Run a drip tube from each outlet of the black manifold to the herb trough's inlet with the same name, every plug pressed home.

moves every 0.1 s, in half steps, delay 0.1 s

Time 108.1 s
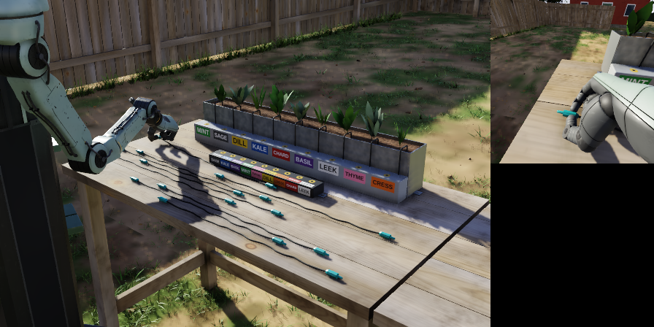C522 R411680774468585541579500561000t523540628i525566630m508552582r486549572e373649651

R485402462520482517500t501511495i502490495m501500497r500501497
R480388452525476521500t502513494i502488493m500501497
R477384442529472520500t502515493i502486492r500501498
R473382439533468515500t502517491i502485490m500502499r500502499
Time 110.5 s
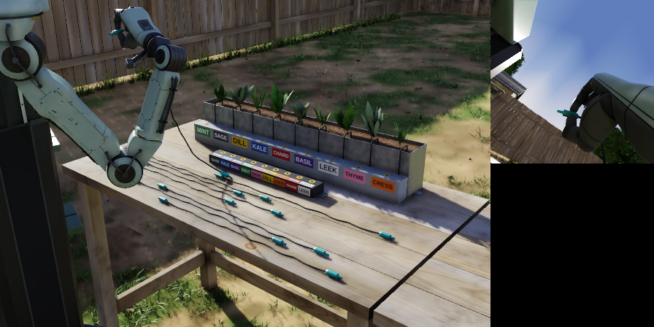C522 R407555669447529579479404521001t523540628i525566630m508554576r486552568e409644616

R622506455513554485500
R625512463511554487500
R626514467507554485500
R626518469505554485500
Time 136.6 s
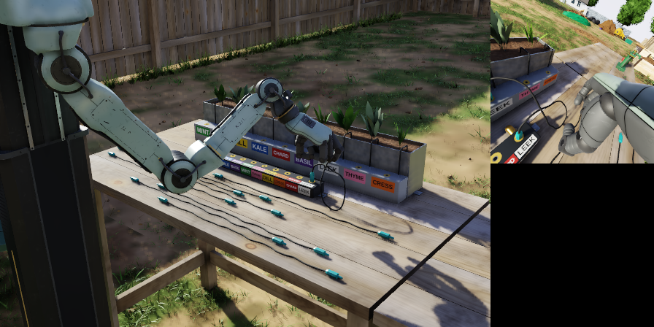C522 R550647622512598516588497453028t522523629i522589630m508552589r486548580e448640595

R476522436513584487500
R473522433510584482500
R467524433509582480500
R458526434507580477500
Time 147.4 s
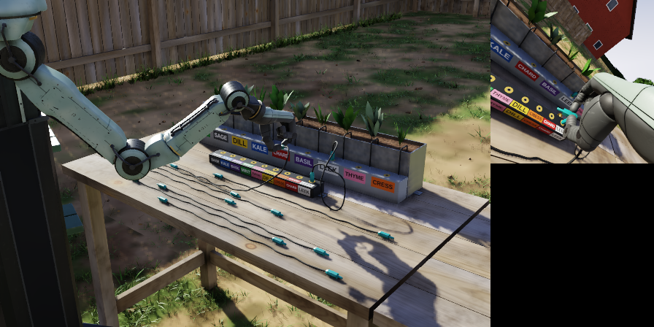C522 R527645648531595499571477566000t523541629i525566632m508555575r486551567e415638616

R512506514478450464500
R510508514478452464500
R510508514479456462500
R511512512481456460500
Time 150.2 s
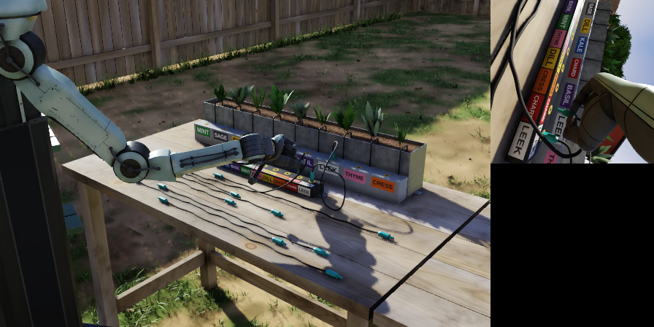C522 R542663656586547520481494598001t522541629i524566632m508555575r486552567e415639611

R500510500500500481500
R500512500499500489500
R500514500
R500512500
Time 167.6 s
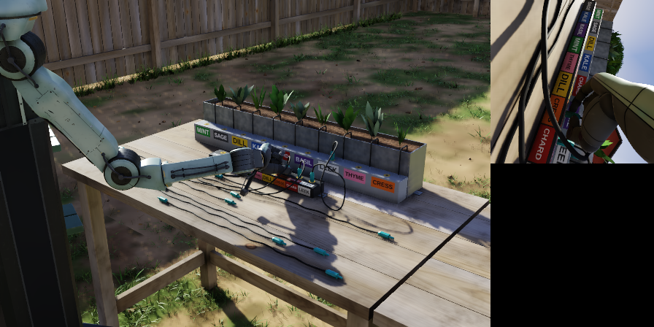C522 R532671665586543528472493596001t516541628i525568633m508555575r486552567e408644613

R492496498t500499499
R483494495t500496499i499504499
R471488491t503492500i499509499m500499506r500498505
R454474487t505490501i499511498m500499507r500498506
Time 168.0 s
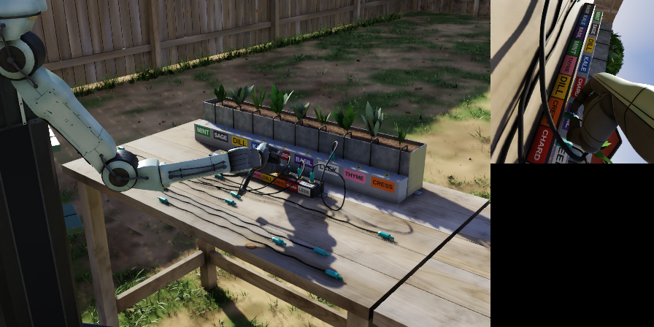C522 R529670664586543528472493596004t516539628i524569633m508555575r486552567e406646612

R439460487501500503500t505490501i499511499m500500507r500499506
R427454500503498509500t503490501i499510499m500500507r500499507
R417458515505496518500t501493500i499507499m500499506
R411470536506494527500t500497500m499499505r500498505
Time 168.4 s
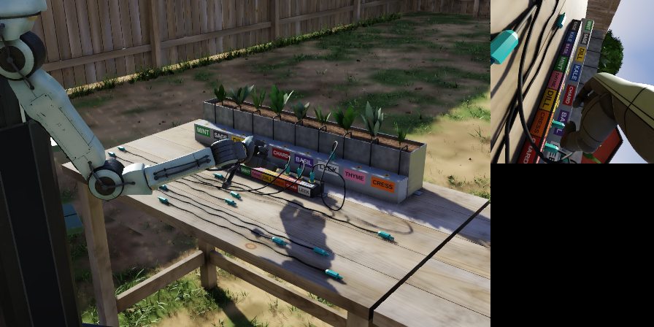C522 R516662662584545529472492596023t521527629i523583631m508554584r486550575e395651611

R404482555508492534500t501500500
R404490564509494538500t501502500m500500502
R403492566508494540500
R403492566506494540500
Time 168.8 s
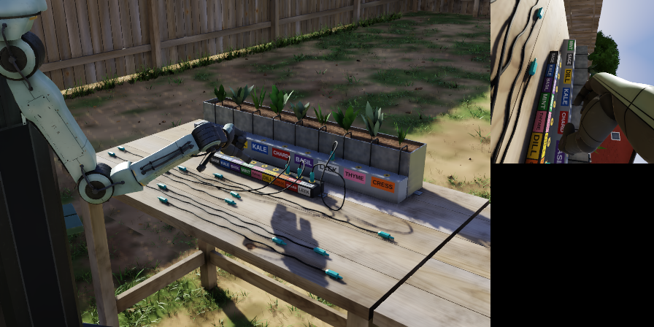C522 R495658673570562535472480594026t522525629i522587630m508553589r486548579e387655613

R404492564504496539500
R403492566504498541500
R403492566502498540500
R403492566500500540500
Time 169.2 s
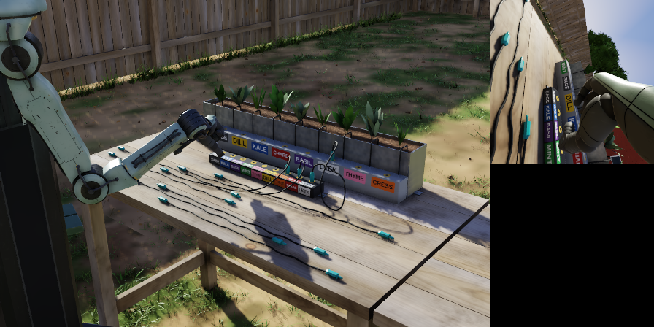C522 R472657687548579538478469592025t522526629i522587630m508553590r486548580e382656617

R405494566498502539500
R405494566497502537500
R403492566497502537500
R403494566497504537500
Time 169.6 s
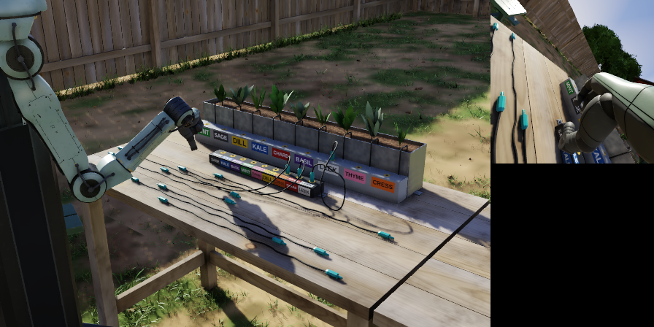C522 R450656702524590536489466593025t522526629i522587630m508553590r486548580e378657621

R405494566495506536500
R405494566493508536500
R405492566493508534500
R403494566493510534500
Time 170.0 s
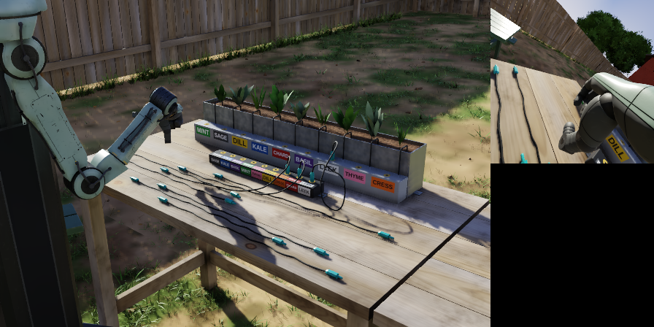C522 R427655717500595531503469595025t522526629i522587630m508553590r486548580e375657626

R403496566492510533500
R403496566490512530500
R403496566490514530500
R404496564490514530500
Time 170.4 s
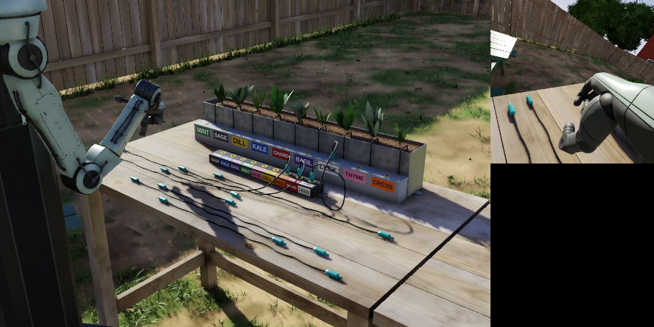C522 R404654731478595525518479596025t522526629i522587630m508553590r486548580e371656633

R406496564490514530500
R409496561491514529500
R415496557490514524500
R436496542493512517500
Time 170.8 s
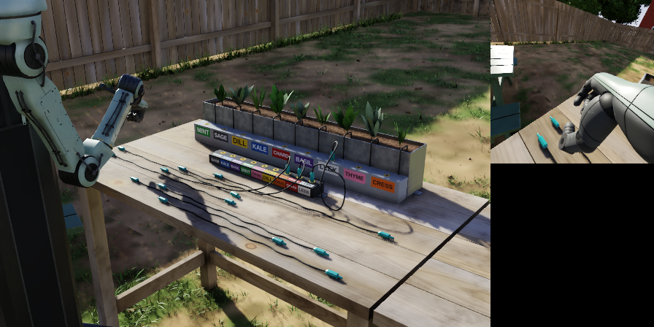C522 R382653745460589520531493595025t522526629i522587630m508553590r486548580e368655641

R460498527496508511500
R481498513
hold
hold
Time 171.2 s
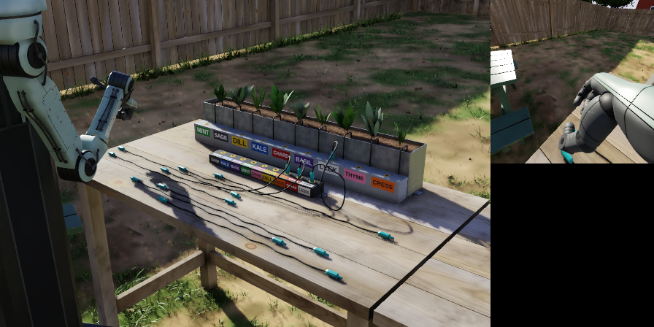C522 R372652752453586519538500593025t522526629i522587630m508553590r486548580e365654645

hold
hold
B502500500
B509500500
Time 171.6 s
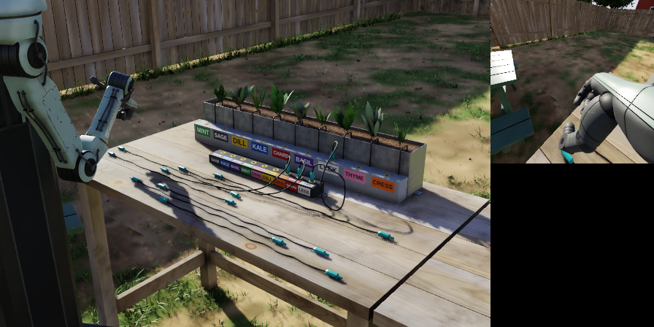C522 R372652752453586519538500593025t522526629i522587630m508553590r486548580e365654645

B518500500
B527500500
B535500500
B542500501
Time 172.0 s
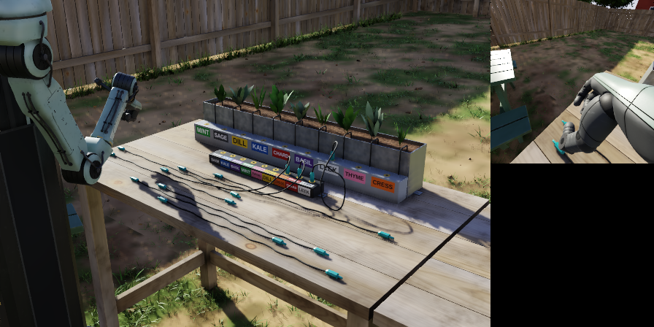C522 R377653747453586519538500593025t522526629i522587630m508553590r486548580e370654640

B548500501
B553500501
B557500500
B559500500
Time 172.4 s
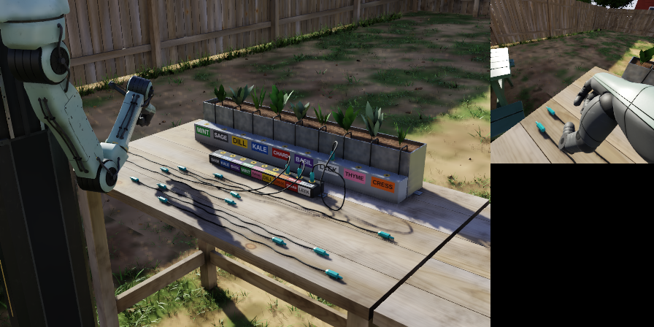C522 R394652730453586519537500593025t522526629i522587630m508553590r486548580e386654625

R501500498499500502500 B560500500
B559500501
B556500501
B552500501
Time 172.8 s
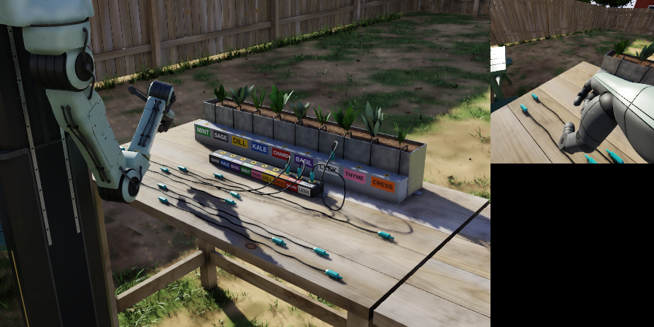C522 R413652712452586519537500593025t522526629i522587630m508553590r486548580e405654607

B546500500
B540500500
B533500500
B525500500
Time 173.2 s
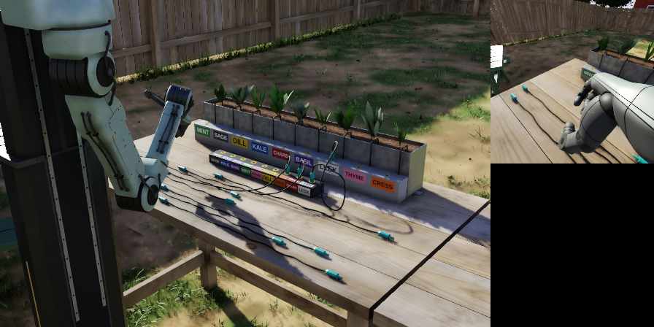C522 R428652698452586519537500593025t522526629i522587630m508553590r486548580e420654593

B516500500
R497500503
hold
hold
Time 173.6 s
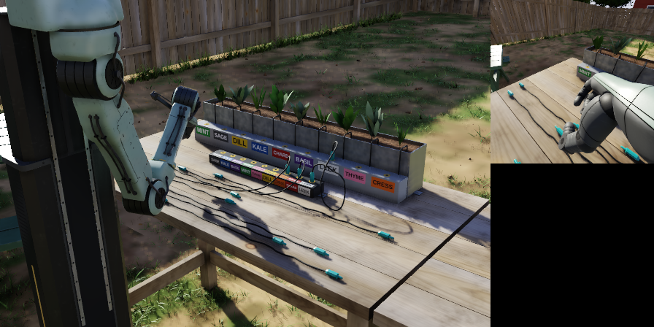C522 R432652694452586519537500593025t522526629i522587630m508553590r486548580e426654587

hold
hold
R503520499500498500500
R502544501500496500500
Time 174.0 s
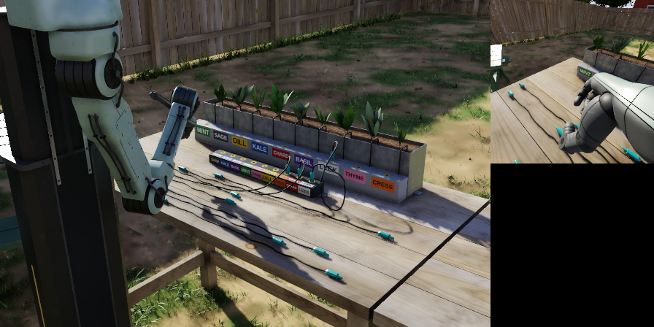C522 R432653694452586519537500593025t522526629i522587630m508553590r486548580e425654588

R504568501500496500500
R506582500502494501500
R507574498
R504552499500498500500
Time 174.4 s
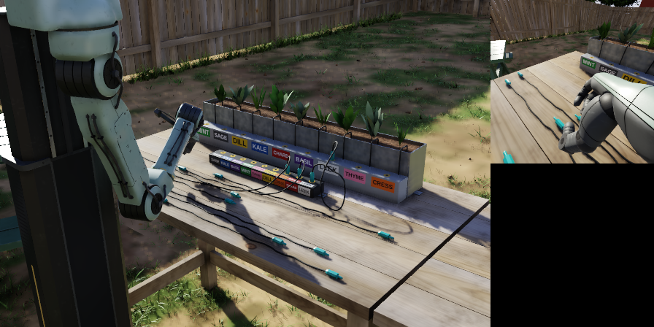C522 R433669694451586517533500594025t522526629i522587630m508553590r486548580e424656583

R500526500
R500508500
hold
hold
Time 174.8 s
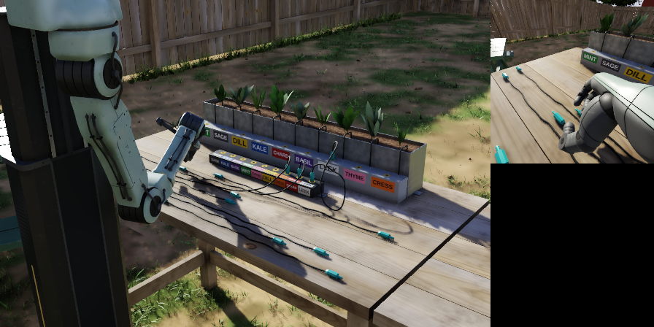C522 R433674694451586516532501595025t522526629i522587630m508553590r486548580e424656581

hold
hold
R475524507484500497500t500503500i500497500
R455546511468500496500t500505500i501495500
R462542513472502497500
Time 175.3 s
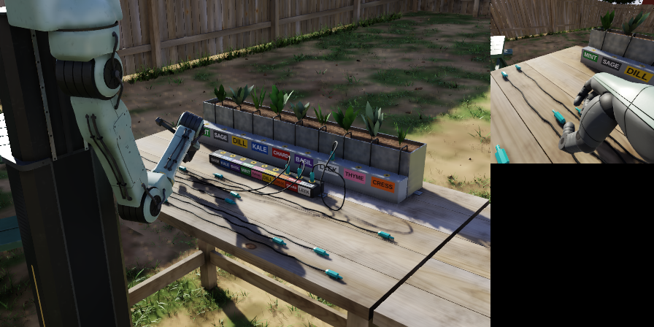C522 R431676694452587512532505594024t522526629i522586630m508553590r486548580e423656582

R481530513482502496500t500503500i501496500
R492520504490500499500t500502500i500496501
R494520498i500496501
R496520499t500502500i500495500
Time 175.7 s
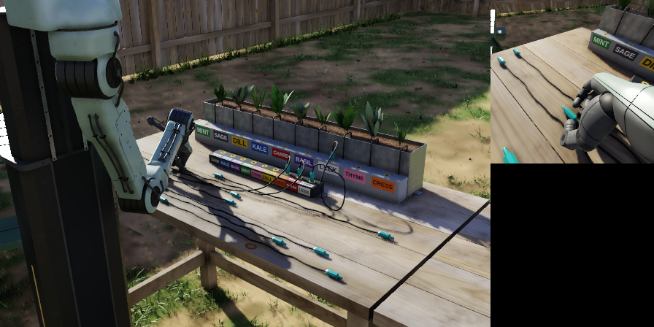C522 R426681697455589500534517593016t523531629i523580630m508553590r486547579e422653589

Rt500503500i501495500
R497520497t500504500i501495500
R497520497t500504500i501495500
Ri500495500
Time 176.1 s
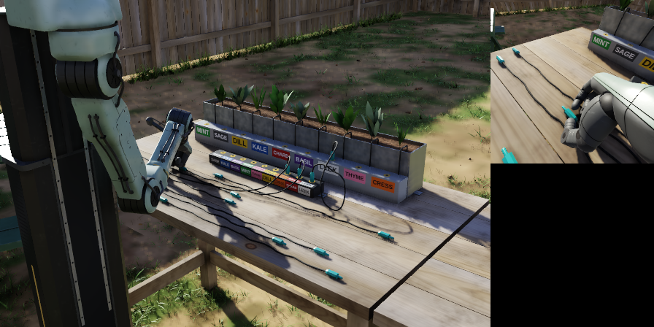C522 R426681697456590500534517592010t523534629i524574631m508553590r486547578e422654589

Rt499503500i500495500
Rt499503500i500495500
Rt500503500i501495500
Rt501504500i501495500
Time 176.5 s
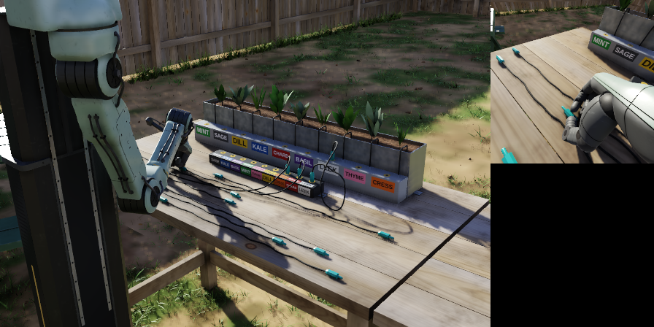C522 R426681697456590500534516592003t522538629i524568631m508553590r486547578e422654589

Rt500505500i500496500
Rt500504498i500497498m500500499r500502501
Rm500500497r500502499
R501502503500500500500m500500496r500501498
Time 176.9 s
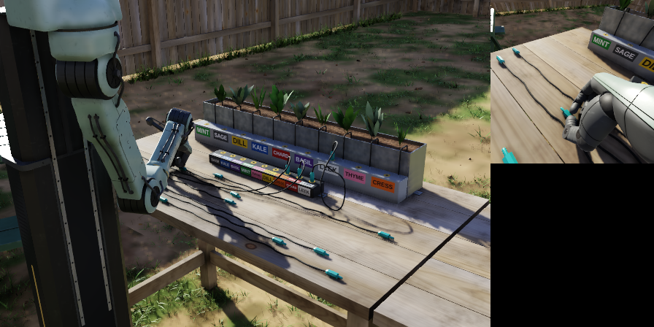C522 R426681697456590500534517592000t523540630i525565631m508553590r486547578e422654589

Rt500504499i500497500m500500496r500501498
R499502502
Ri500497500m500500498r500501498
Rt500504499i501497499m500500498
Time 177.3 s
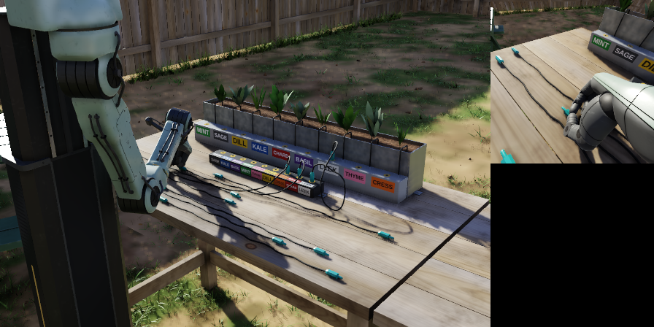C522 R426681697457590500535516592000t523544627i525561629m508553585r486549575e422654589

Rt500505498i501496498m500500498r500501498
Rt501506498m500500498
R500500500500500500500t500506498i500496498m500500498r500501498
Rm500500498
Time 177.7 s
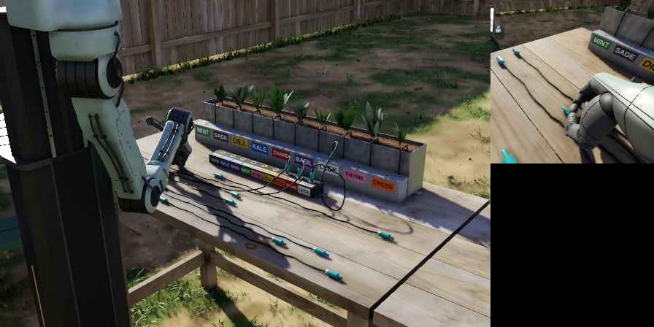C522 R426681697456590500534517592000t523545627i526560629m508553582r486550573e422654589

Rt501506497i501495497m500500498r500500498
Rt501507497m500500498r500500498
Rt501506497i501496497
Rt500497501i499506500m500500502r500499502
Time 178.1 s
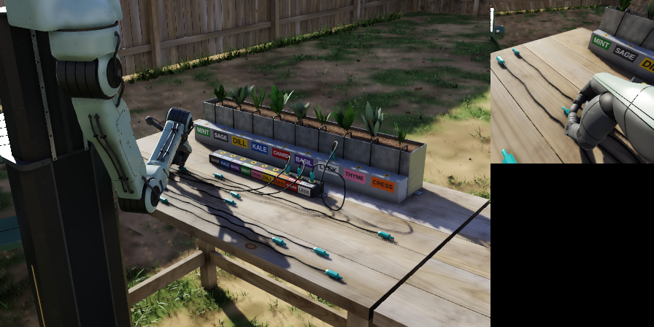C522 R426681697456590500534516592000t523546627i526560629m508553580r486550571e422653589

Rt500486502i498521502m500500506r500499506
Rt499479501i497525501m500500505r500499507
Ri497521501r500500503
Rt500490500m499500505r500500503
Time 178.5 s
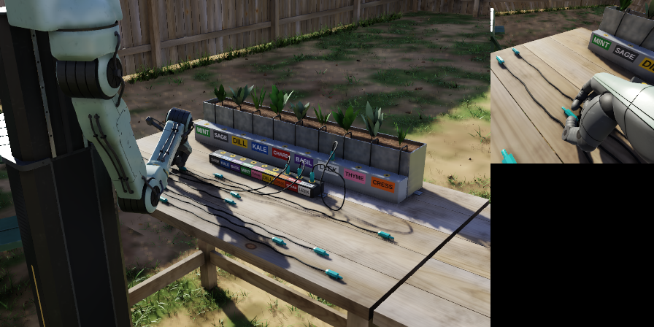C522 R426681697456590500534516592013t522534629i524579631m508553584r486549576e422654589

Rt500497500i499503500r501500504
hold
R498504499m500500501r500500504
R497510495496500505500
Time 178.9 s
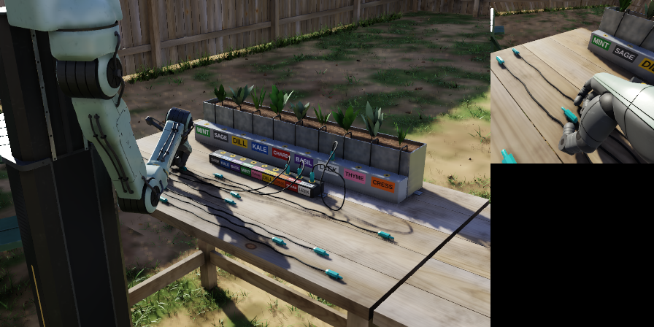C522 R426681697456590500534516592027t522525629i522588631m507553589r487549580e422654589

R498510493496498507500t500501500i500499500
R500504494498498506500
R504494495503500505500r500500499
R513484494511502506500
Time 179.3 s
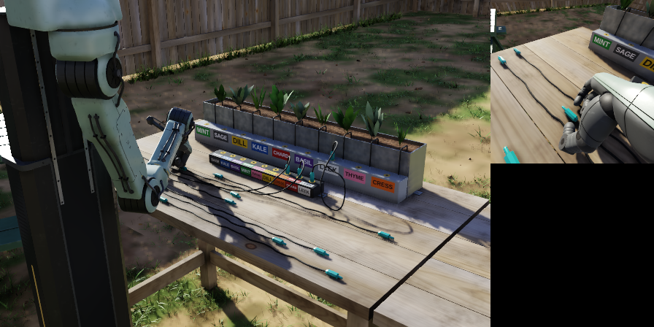C522 R426681696455589499533517593026t522525629i522587631m508553589r486548582e422653589

R520476492517502505500
R525474489520500504500r500500499
R524478491520500502500r500500499
R518484495516502501500
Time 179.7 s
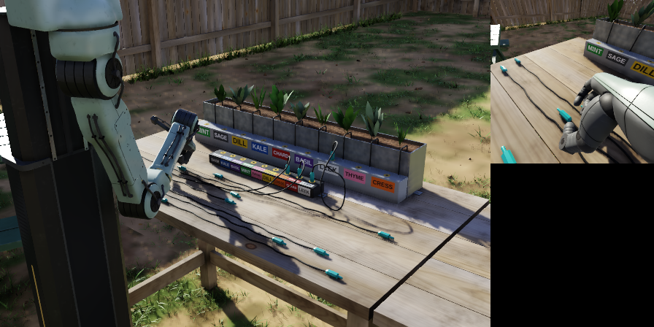C522 R430676695452587510534508594025t522526629i522587631m508553589r486548581e423655584

R510490495510500501500
R505494497
hold
hold
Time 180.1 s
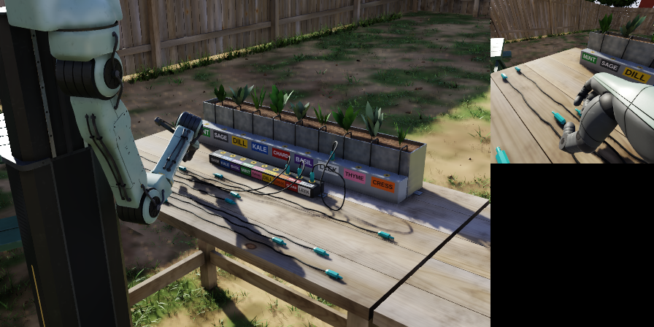C522 R432673694452586517534500594025t522526629i522587631m508553589r486548580e423657580

R479522506470494497500i500499500
R460542512439488493500t501504500i501496500
R465540516442488492500t501505500i501495500
R481530515460492493500t500504500i500495500
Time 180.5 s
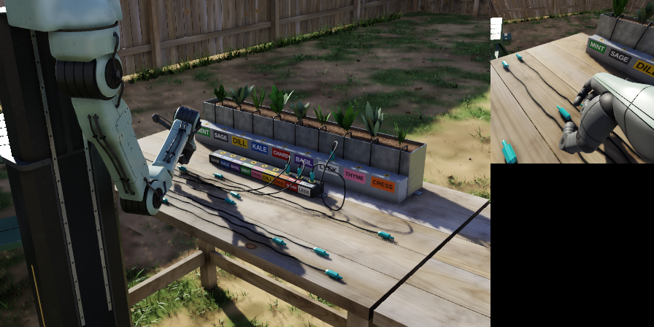C522 R428678694453588495530521593024t522527629i522586631m508553589r486548580e424652591

R491518508478496495500t500502500i500495500
R492520498t500502500i501495500
R492520498497498503500t500502500i501495500r500501501
Rt500503500i501495500
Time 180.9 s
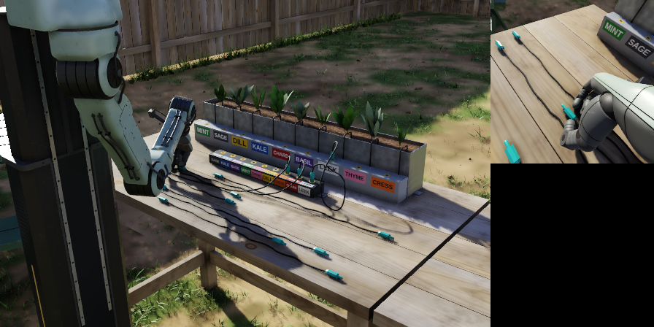C522 R427681696459588478528536589016t522531629i523579631m508552589r486547579e425647602

Rt500503500i500495500
R491520495t500503500i500495500
Rt500503500i501495500
Rt500503500i501495500
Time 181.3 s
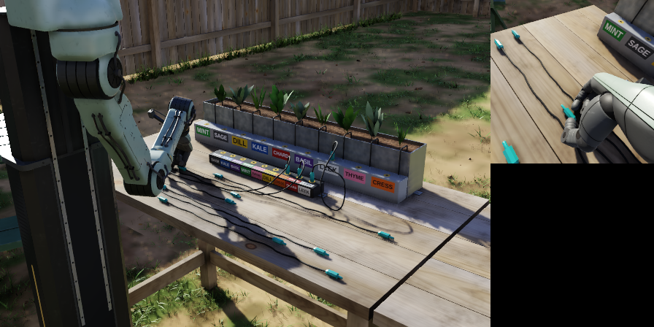C522 R427681697460589478528535589009t523535629i524573631m508552589r487547578e424647602

Rt500504500i501495500
R491518495i500495500
Rt499503500i500495500
Rt499504500i500495500
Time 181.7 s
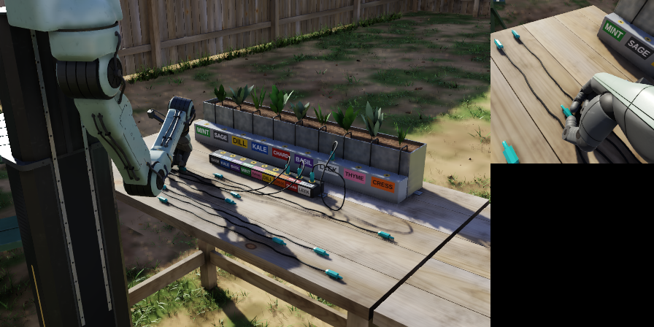C522 R427681697460589478528535589002t523539629i525567631m508552589r487547578e424647601

Rt500505500i501495499
Rt500505500i501495499
Rt500501499i500499499
R499502502500500500500t500504498i500497498m500500499r500501500
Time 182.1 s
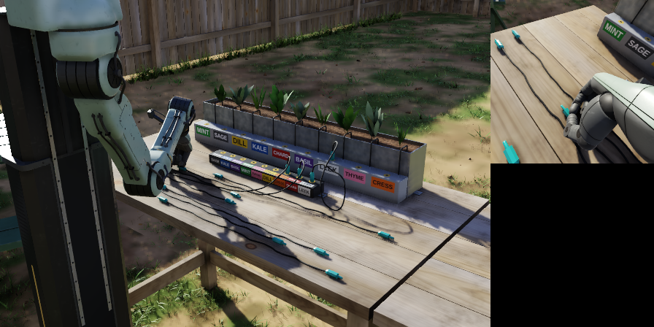C522 R427681697460589478528535589000t522544629i526561630m508552589r487547578e424647601

Rt501505498i501497498m500500496r500501498
R499502502t501505498i501496498r500500496
Rt501505498i501496498m500500496
Rt501506498m500500496r500500497
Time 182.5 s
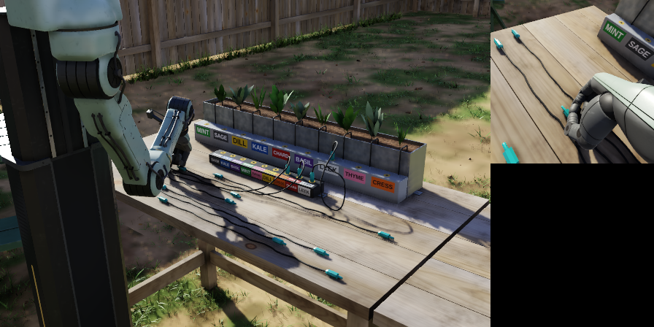C522 R426681697461589478529535589000t522546628i526560630m508553586r487548576e424647601

Ri501495497m500500496r500500497
Rt501506497m500500496r500500497
Rm500500496r500501497
Rt501503497i500498497m500500499
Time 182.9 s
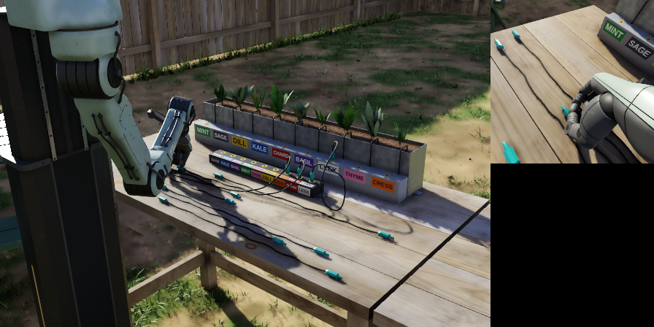C522 R427681697460589478528535589000t522547628i527560630m508553581r487548572e424647601

Rt500494500i499509500m500500504r500500503
Rt500485500i498523502m500500507r500499507
Rt499480503i497526502m500500508
Rt500484503i497518501m500500506r500500506
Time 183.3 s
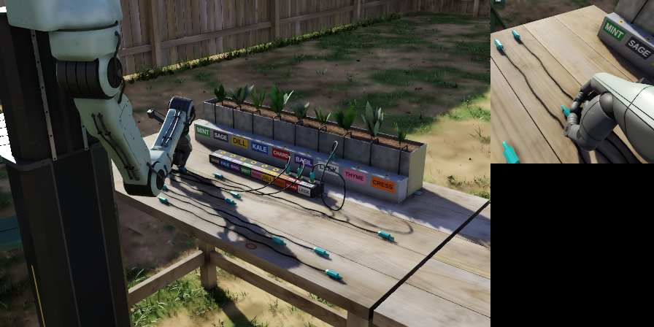C522 R427681697460589478528535589002t523541627i526570630m508552583r487548574e424647601

Rt500491501i497509500
Rt500497499i498505500r500501504
hold
R498506499497500501500i499503500
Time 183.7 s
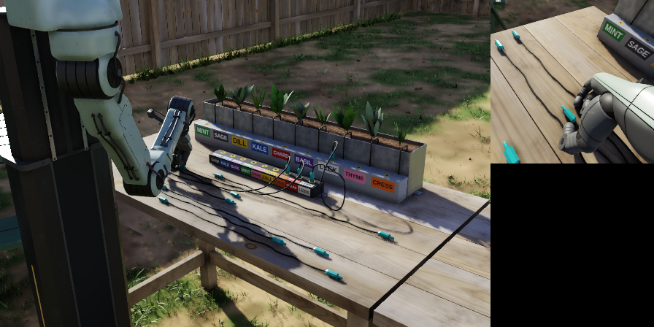C522 R427681697460589478528535589026t522525629i522587630m508552589r487548580e424647601

R496510494496500505500t500501500i499502500
R494506492498500508500i499501501
R498498493502500507500r500500499
R504492495508500507500
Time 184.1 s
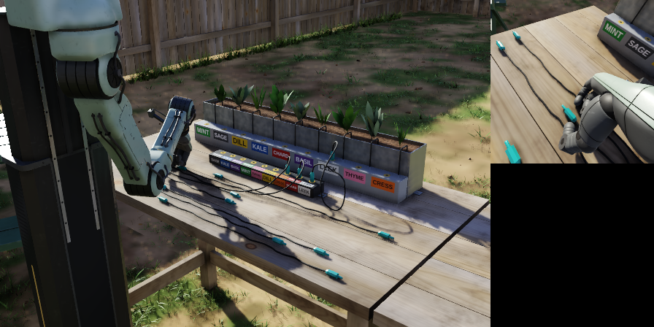C522 R426680696458588478528535589026t522526629i522589630m508552589r487549582e425647601

R511486493519502506500i499499500
R515482492525502506500i500498500r500500499
R517482493530502505500
R519484493532502506500
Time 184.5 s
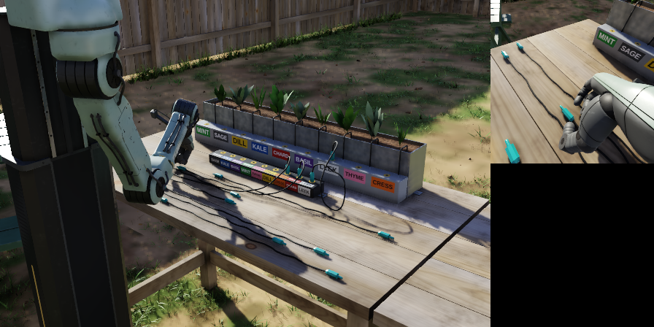C522 R428678696455589490527525593026t522526629i522588631m508552589r487549580e425651595

R519488493532502506500
R516490495525504506500
R510492495518502504500
R505494497510502501500
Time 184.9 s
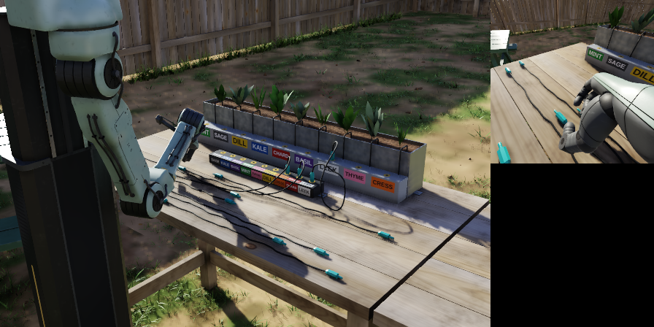C522 R432674695451587511529504596025t522526629i522587631m508552589r487549580e425655584

hold
hold
hold
hold
hold
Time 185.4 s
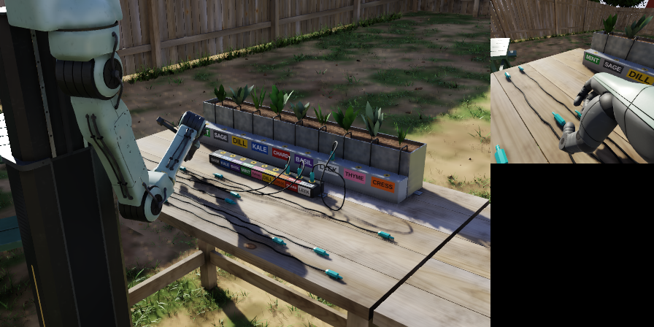C522 R432674695451586515529500596025t522526629i522587631m508552589r487549580e424656582

R503502499 B500500502
R505502497 B500500505
R507500498 B500500508
R509500497500502500500 B500500512
R514500496500504500500 B500500515
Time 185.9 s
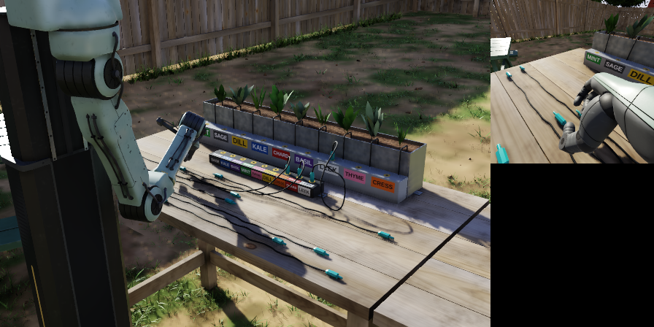C522 R432674695451586514528500596025t522526629i522587631m508552589r487549580e424656582

R518500495500504500500 B500500517
R523500493500506500500 B500500518
R526500491500506500500 B500500520
R530500491500506500500 B500500521
